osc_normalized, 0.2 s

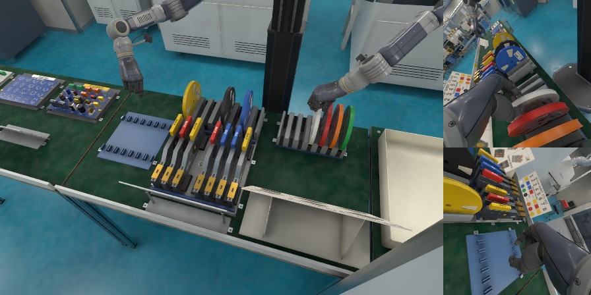R 444 -498 1012, 13 -13 -98, 71 71 0, 16, tips 15 25 124, 15 68 125, 6 43 74, -10 40 66, -21 39 59. L 332 206 985, 0 0 -100, -1 100 0, 10, tips 15 -34 124, 24 -59 126, 6 -59 125, -10 -40 64, -21 -39 57. Base. Camera 1101 116 1716, -55 -23 -80, -31 95 -7

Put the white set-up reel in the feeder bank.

[0.000, 0.000, 0.000, 0.000, 0.000, 0.000, 0.68, 0.000, 0.000, 0.000, 0.000, 0.000, 0.000, 0.000, 0.000, 0.000, 0.000, 0.000, 0.000, 0.000, 0.000, 0.000, 0.000, -0.002, 0.032, 0.000, 0.000, 0.000, 1.00, -0.002, -0.008, -0.002, -0.001, 0.015, -0.004, 0.000, 0.015, 0.001, 0.000, 0.000, -0.012, 0.003, -0.003, -0.008, 0.000, 0.000, 0.000]
